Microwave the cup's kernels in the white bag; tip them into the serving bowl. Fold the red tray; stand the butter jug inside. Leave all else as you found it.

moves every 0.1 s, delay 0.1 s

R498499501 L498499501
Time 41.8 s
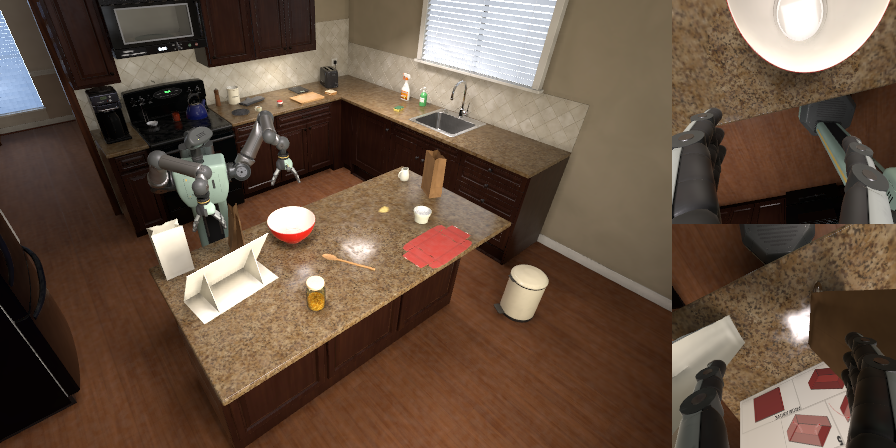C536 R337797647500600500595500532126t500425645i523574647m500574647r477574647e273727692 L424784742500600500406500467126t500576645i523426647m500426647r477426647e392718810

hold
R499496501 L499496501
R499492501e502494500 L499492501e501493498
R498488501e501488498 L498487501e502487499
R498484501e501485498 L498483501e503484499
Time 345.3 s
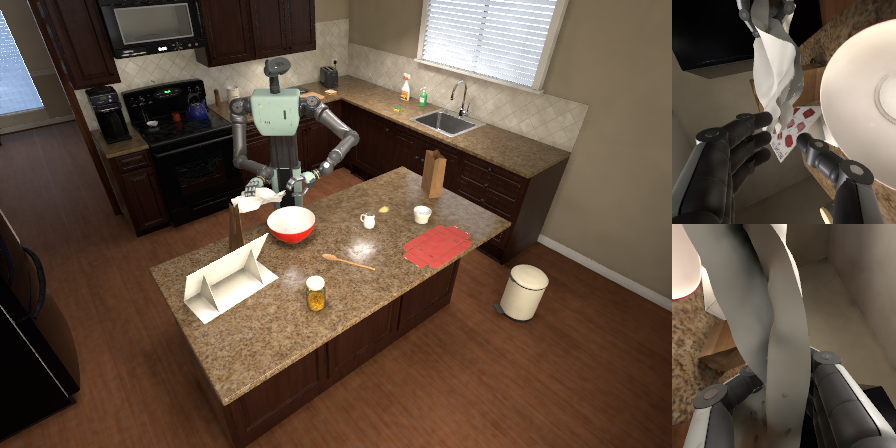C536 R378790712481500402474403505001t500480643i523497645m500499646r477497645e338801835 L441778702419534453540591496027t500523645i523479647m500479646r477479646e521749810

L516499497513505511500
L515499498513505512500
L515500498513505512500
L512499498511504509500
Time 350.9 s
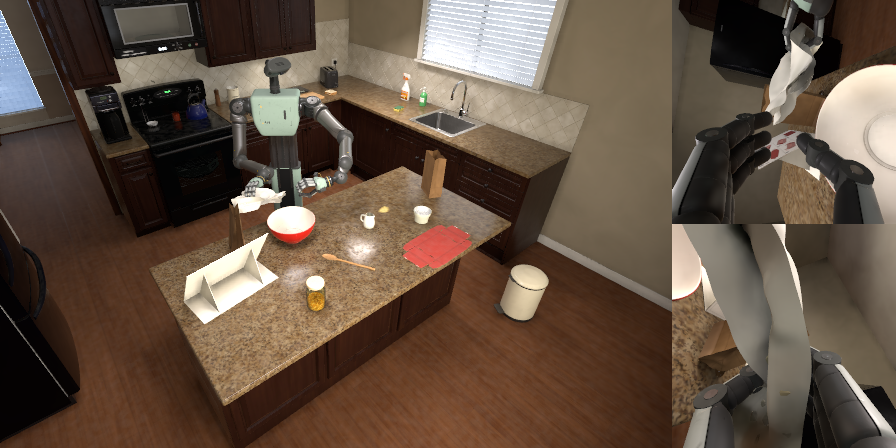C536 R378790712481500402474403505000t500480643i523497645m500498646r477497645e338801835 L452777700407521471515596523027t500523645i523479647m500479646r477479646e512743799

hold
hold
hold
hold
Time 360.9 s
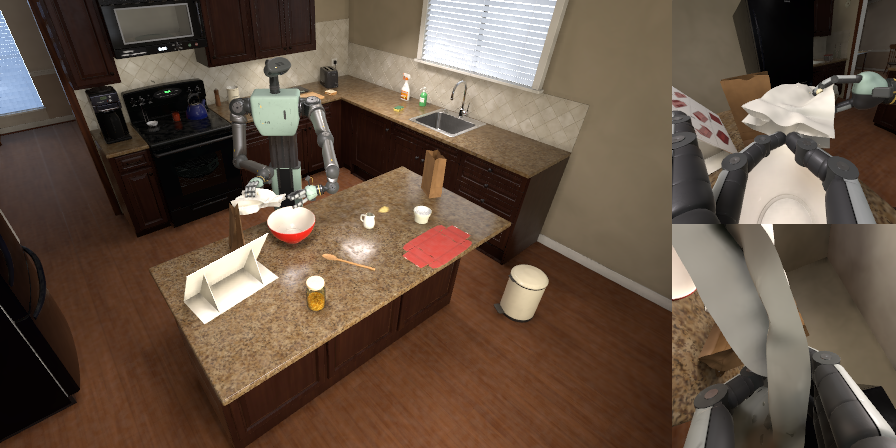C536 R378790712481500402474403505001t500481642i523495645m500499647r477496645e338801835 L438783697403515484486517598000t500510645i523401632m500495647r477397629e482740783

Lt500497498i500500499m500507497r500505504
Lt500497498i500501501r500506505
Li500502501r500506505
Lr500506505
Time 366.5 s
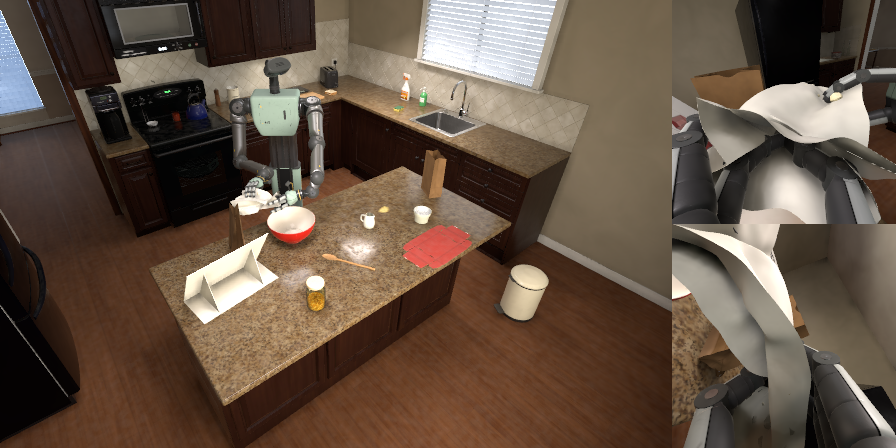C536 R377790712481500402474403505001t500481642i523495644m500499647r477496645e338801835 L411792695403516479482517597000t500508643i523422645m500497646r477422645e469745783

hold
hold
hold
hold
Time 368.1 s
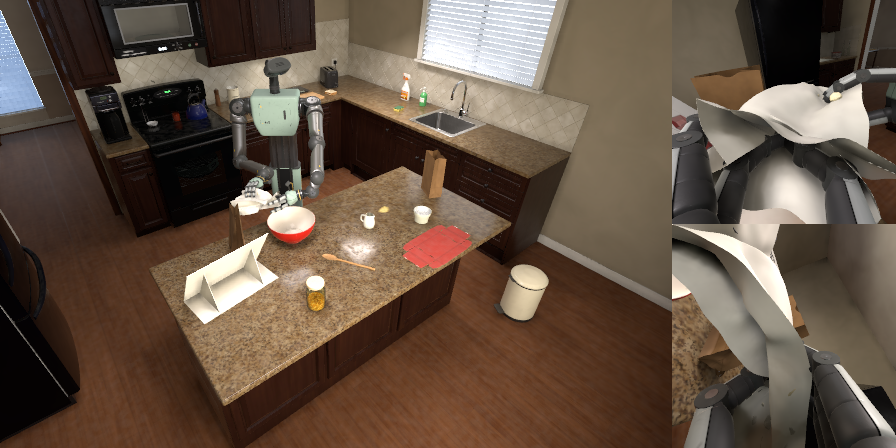C536 R377790712481500402474403505001t500481642i523495644m500499647r477496645e338801835 L411792695403516479482517597000t500508643i523422645m500497646r477422645e469745783

hold
hold
hold
hold
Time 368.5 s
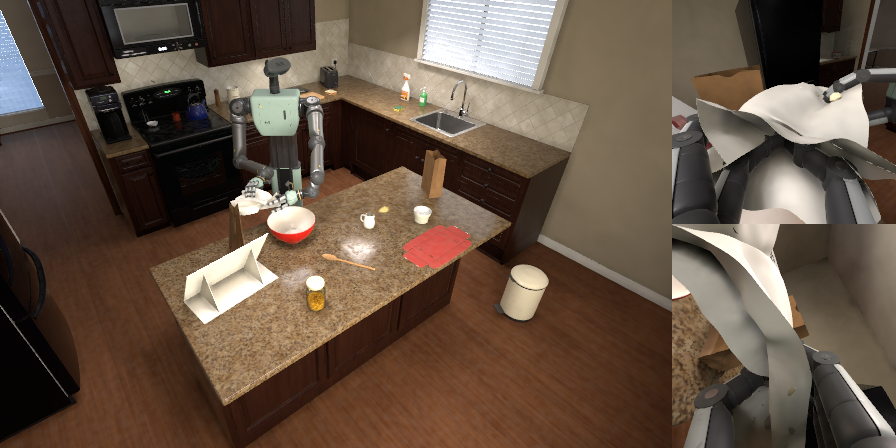C536 R377790712482500402474403505001t500481642i523495644m500499647r477496645e338801835 L411792695403516479482517597000t500508643i523422645m500497646r477422645e469745783

hold
hold
hold
hold
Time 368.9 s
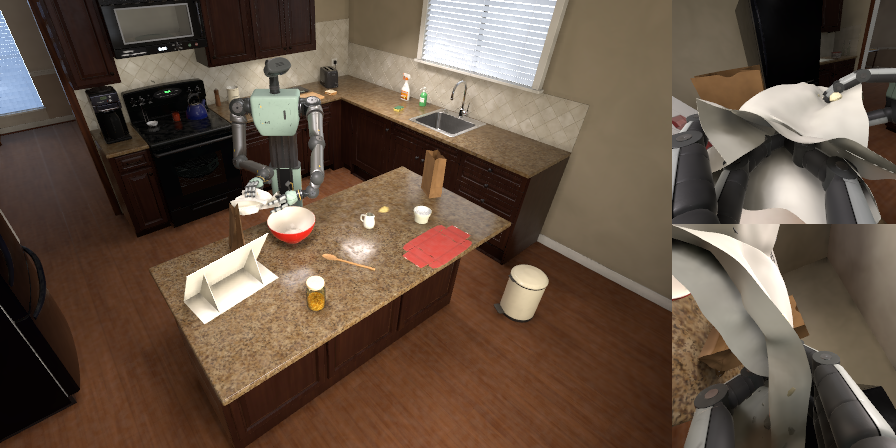C536 R377790712482500402474403505001t500481642i523495644m500499647r477496645e338801835 L411792695403516479482517597000t500508643i523422645m500497646r477422645e469745783

hold
hold
hold
hold
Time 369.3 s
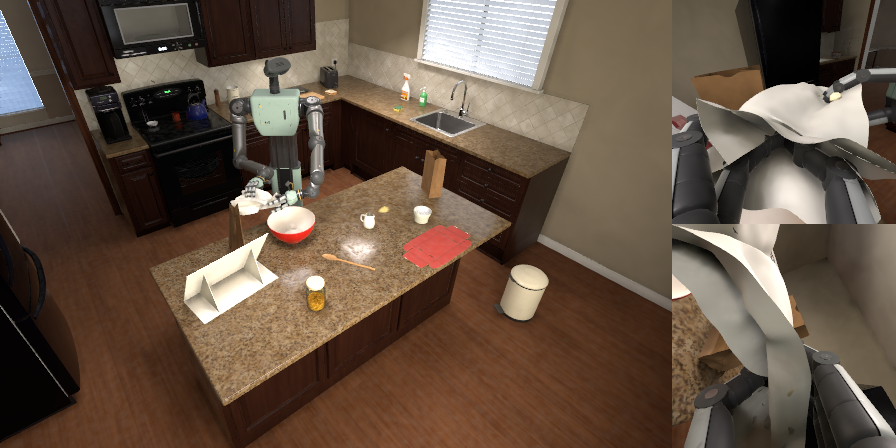C536 R377790712482500402474403505001t500481642i523495644m500499647r477496645e338801835 L411792695403516479482517597000t500508643i523422645m500497646r477422645e469745783

hold
hold
hold
hold
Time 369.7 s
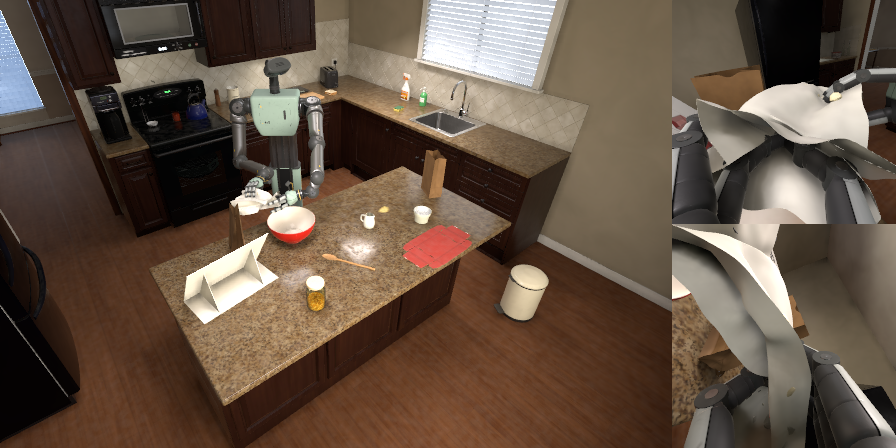C536 R377790712482500402474403505001t500481642i523495644m500499647r477496645e338801835 L411792695403516479482517597000t500508643i523422645m500497646r477422645e469745783

L498498503490500500500
L498498503480501500500
L499499503477501499500
L498498504477501499500e502507503
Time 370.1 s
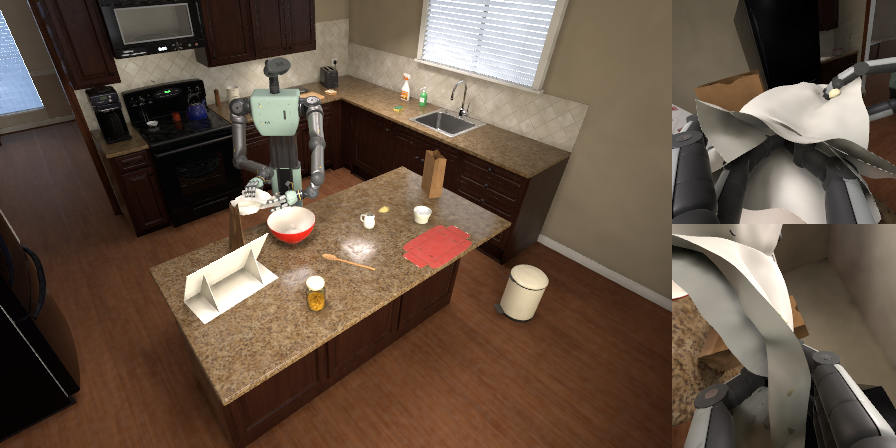C536 R377790712482500402474403505001t500481642i523495644m500499647r477496645e338801835 L410792695403513478483531593000t500508643i523422645m500497646r477422645e471747783

L498498504477502498500e502505502
L497498503478502496500
L496499503478502494500
L496498504478502494500
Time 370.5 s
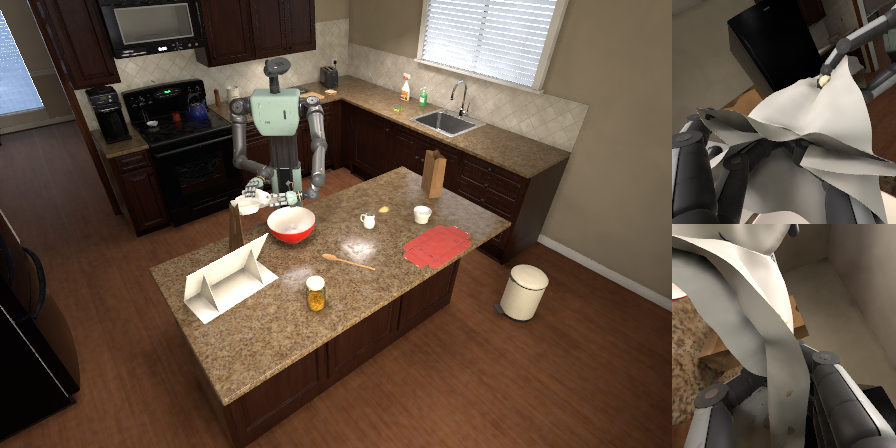C536 R377790712481500402474403505000t500481642i523495644m500499647r477496645e338801835 L410792695403508477487562578000t500508643i523422645m500497646r477422645e473750785

L496498504478502495500
L496499504478501495500
L494499504478501495500
L495498503479502495500
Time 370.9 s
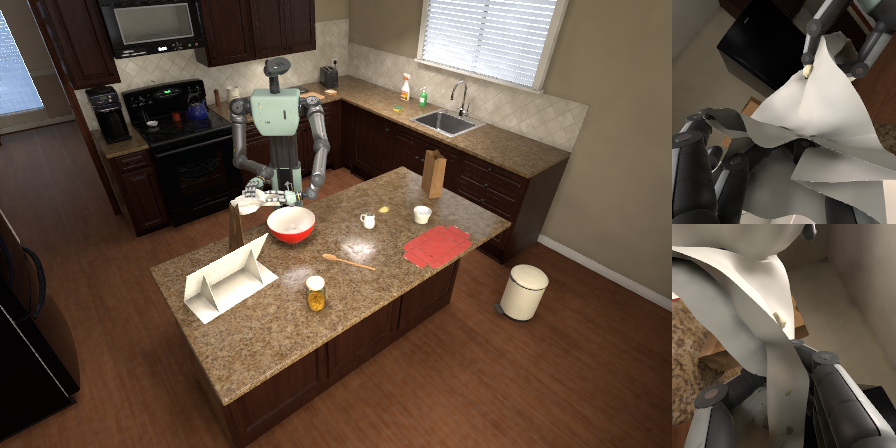C536 R377790712481500402474403505000t500481642i523495644m500499647r477496644e338801835 L408792696403509477495585552000t500508643i523422645m500497646r477422645e477753787

L494498503479502495500
L494498503480501495500
L494499503481501495500
L494498503480502495500
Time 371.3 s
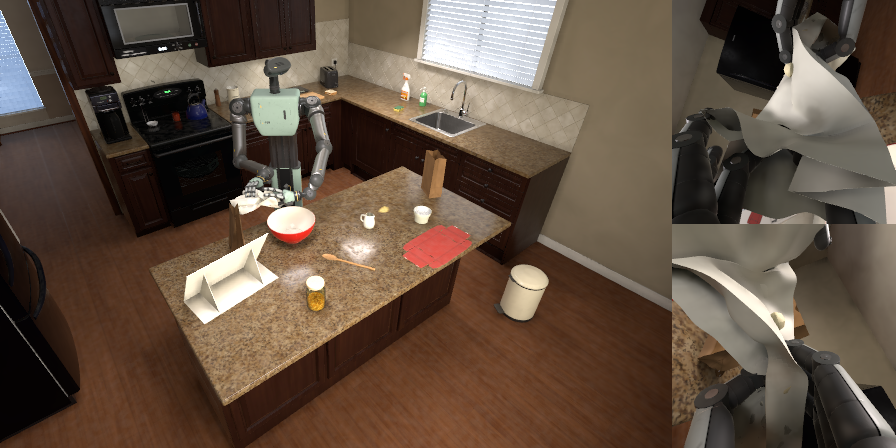C536 R377790712481500402474403505000t500481642i523495644m500499647r477496644e338801835 L406792696403509477503597523000t500508643i523422645m500497646r477422645e480755788

L491498504479502495500
L489499504479502495500
L489499503485501496500
L491499503493500498500
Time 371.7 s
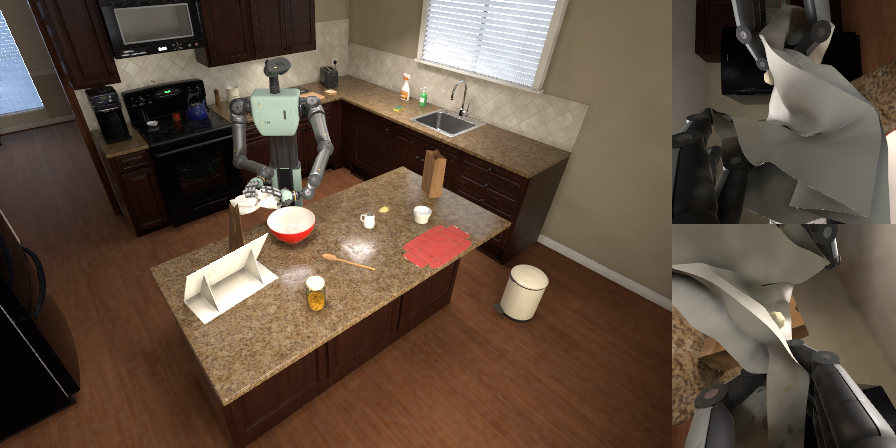C536 R378790712481500402474403505000t500481642i523495644m500499647r477496644e338801835 L404792696403508477510599496000t500508643i523422645m500497646r477422645e482756789

L495499503
L498499502499500500500
L499499502
hold
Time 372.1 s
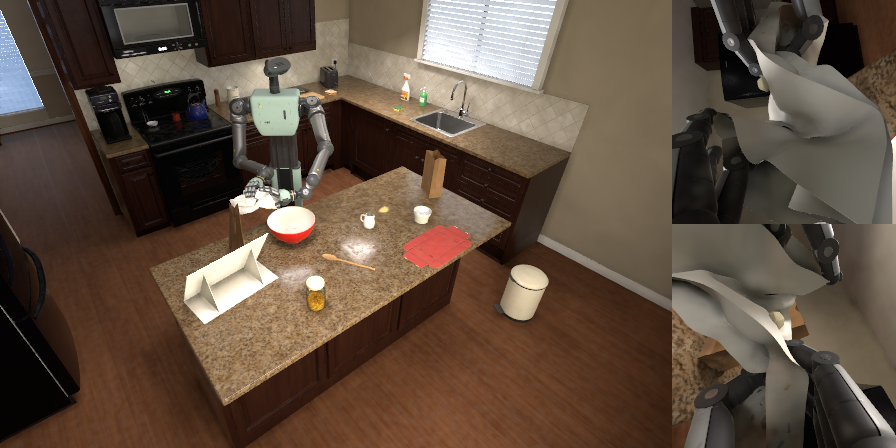C536 R377790712481500402474403505000t500481642i523495644m500499647r477496644e338801835 L401792697403509476512598485000t500508643i523422645m500497646r477422645e482756789

hold
Lt500476486m500537472
Lt500489494i500494497m500522486r500493497
Lt500516502i500485491m500487500r500483491
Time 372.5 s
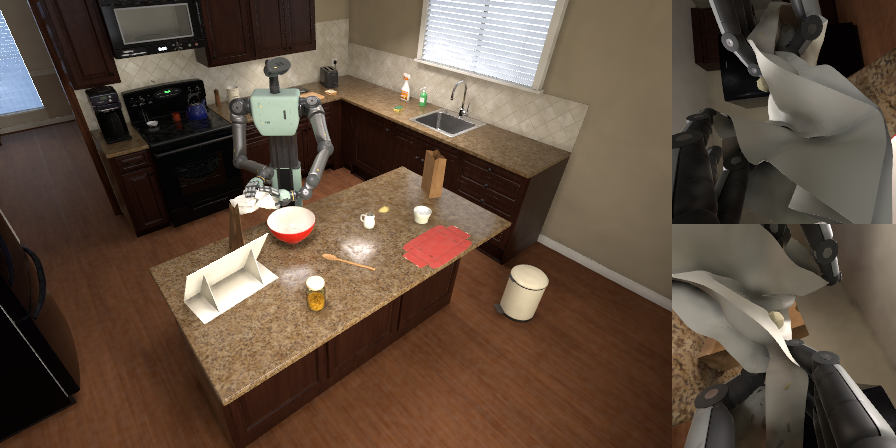C536 R377790712481500402474403505000t500481642i523495644m500499647r477496644e338801835 L401792697403509476512598485000t500508643i523422645m500497646r477422645e482756789

Lt500533502i500482489m500466501r500481489
Lt500534502i500482488m500456501r500485490
Lt500536499i500488491m500457499r500491493
Lt500529496m500477498r500494495
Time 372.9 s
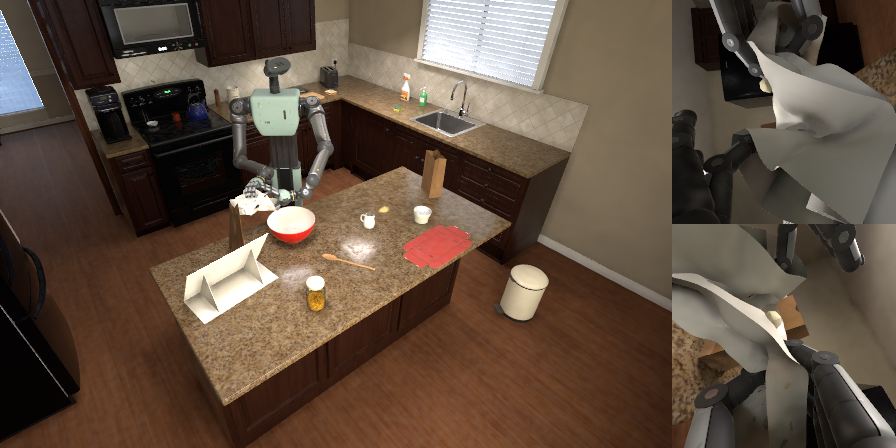C536 R378790712481500402474403505000t500481642i523494644m500499647r477496644e338801835 L401792697403509476512598485027t500524645i523407636m500480647r477405636e482756789

Lm500493499
Lt500512497i500497497
Lt500494501i500498498m500509501
Lt500482502i500501501m500519500r500503502
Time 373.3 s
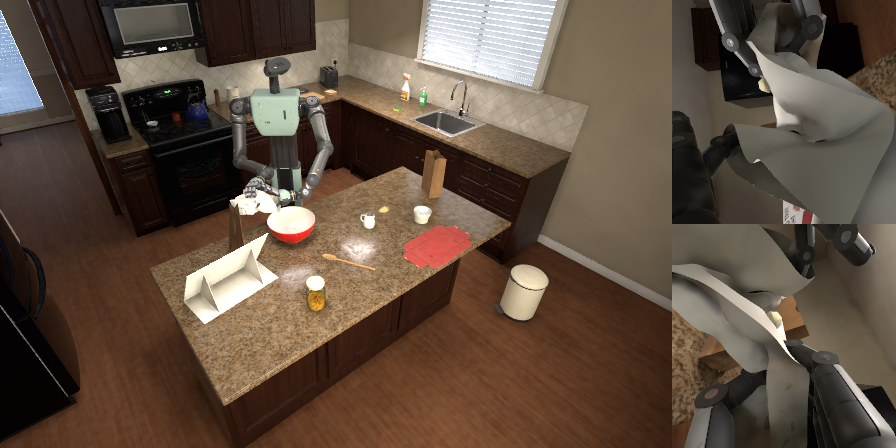C536 R378790712481500402474403505000t500481642i523494644m500499647r477496644e338801835 L401792697403509476512598485086t500555643i523400632m500452646r477398630e482756789

Lt500475501i500504503m500527497r500506505
Lt500479499i500506505r500506505
Lt500488499i500507505m500510498r500506505
Lt500489499i500507505m500506500r500506505
